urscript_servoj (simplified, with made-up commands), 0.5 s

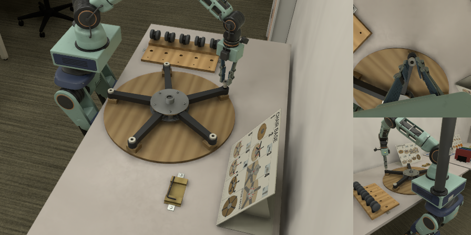R joints -25 55 -37 77 35 60 95, 627 35 102, 0 0 -100, 92 -39 0, 24. Torso joints 387. Base. Camera 724 -1263 1116, -17 69 -70, 97 25 1
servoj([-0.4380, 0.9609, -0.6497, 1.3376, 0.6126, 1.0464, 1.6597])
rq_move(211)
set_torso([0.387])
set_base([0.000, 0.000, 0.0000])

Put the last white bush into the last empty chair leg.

servoj([-0.4335, 0.9750, -0.6418, 1.3395, 0.6184, 1.0291, 1.6555])
rq_move(233)
